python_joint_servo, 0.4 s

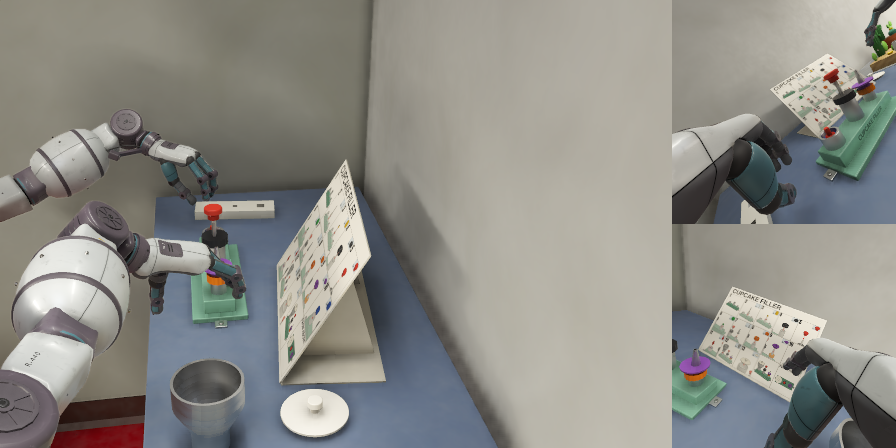R joints 73 54 -79 136 20 -74 94, 569 -81 187, 20 27 -94, 98 -8 19, 119, tips 21 -14 152, 34 130 154, 9 131 154. L joints 21 34 23 90 81 -71 -55, 659 518 108, 38 -26 -89, -72 51 -46, 29, tips 22 -33 153, 34 -83 154, 9 -83 154. Torso joints 540. Base. Camera 442 -1226 914, 29 84 -45, 95 -31 3
right.servo_j([1.273, 0.948, -1.384, 2.372, 0.354, -1.294, 1.647])
right.gripper.move(0.119)
right.move_thumb(0.021, -0.014, 0.152)
right.move_index(0.034, 0.130, 0.154)
right.move_middle(0.009, 0.131, 0.154)
left.servo_j([0.362, 0.588, 0.410, 1.577, 1.412, -1.234, -0.966])
left.gripper.move(0.029)
left.move_thumb(0.022, -0.033, 0.153)
left.move_index(0.034, -0.083, 0.154)
left.move_middle(0.009, -0.083, 0.154)
torso.move(0.540)
base.move(0.000, 0.000, 0.000)

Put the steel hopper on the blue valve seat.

right.servo_j([1.268, 1.170, -1.338, 2.326, 0.567, -1.053, 1.618])
right.move_thumb(0.021, -0.013, 0.152)
left.servo_j([0.363, 0.589, 0.406, 1.576, 1.407, -1.234, -0.965])
left.move_index(0.034, -0.083, 0.155)
